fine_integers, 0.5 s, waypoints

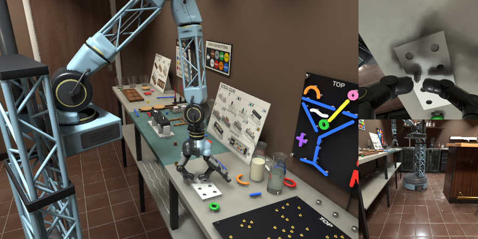R 406 -268 936, -8 -9 -99, 74 -67 0, 13, tips 0 -19 158, 30 123 159, 0 17 160, -30 124 157. Base. Camera -241 -886 1554, 62 69 -37, 74 -67 0
40589,-26849,93562,28224,12551,-1635,1334,0,-1950,15780,3034,12269,15885,0,1714,16024,-3034,12439,15692,0,0,0

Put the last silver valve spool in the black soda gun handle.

40600,-26855,92449,28205,12555,-1586,1367,0,-1985,15787,3034,12522,15639,0,1750,16018,-3034,12398,15767,7,-1,1
